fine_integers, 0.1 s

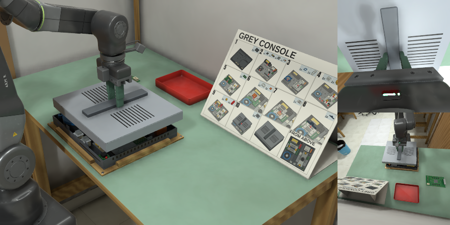R 407 -32 118, 0 1 -100, -14 -99 -1, 34. Base. Camera -286 -892 734, 63 58 -52, 68 -73 0
40721,-3200,11777,-31286,2156,3,3351,0,0,0

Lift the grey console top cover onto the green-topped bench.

40206,-7840,12051,-31302,2193,-35,0,-9,-8,0
